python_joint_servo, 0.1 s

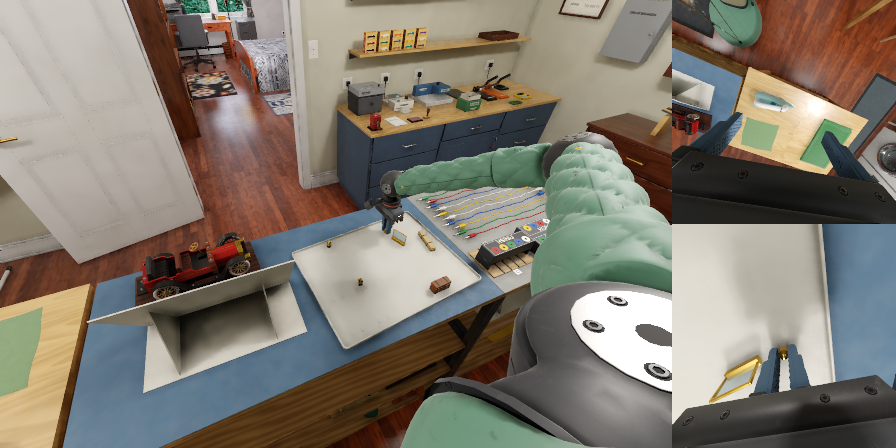R joints 73 69 -104 81 -92 59 -71, 714 -674 23, 0 0 -100, 99 -10 0, 13. L joints 36 113 -17 113 116 -101 15, 469 649 656, 0 0 -100, 0 100 0, 110. Torso joints 882. Base. Head -34 41. Camera 129 -47 789, 62 -42 -66, -56 -83 0
right.servo_j([1.267, 1.204, -1.821, 1.410, -1.600, 1.023, -1.237])
right.gripper.move(0.013)
left.servo_j([0.628, 1.967, -0.295, 1.975, 2.018, -1.764, 0.268])
left.gripper.move(0.110)
torso.move(0.882)
base.move(0.000, 0.000, 0.000)
head.move(-0.589, 0.720)

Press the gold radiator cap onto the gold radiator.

right.servo_j([1.317, 1.199, -1.830, 1.472, -1.622, 1.065, -1.167])
right.gripper.move(0.000)
left.servo_j([0.626, 1.968, -0.290, 1.972, 2.020, -1.767, 0.267])
torso.move(0.880)
